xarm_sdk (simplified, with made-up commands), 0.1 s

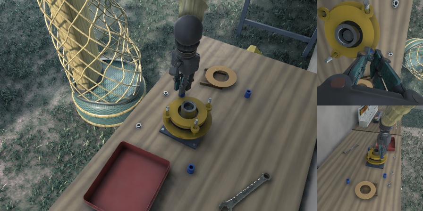R 594 -639 147, 0 0 -100, -76 65 0, 13. Camera 627 -1288 815, -12 63 -77, 98 18 0
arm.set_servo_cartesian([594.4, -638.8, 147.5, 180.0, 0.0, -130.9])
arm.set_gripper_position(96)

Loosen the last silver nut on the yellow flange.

arm.set_servo_cartesian([593.5, -638.5, 147.9, 180.0, 0.1, -104.9])
arm.set_gripper_position(3)
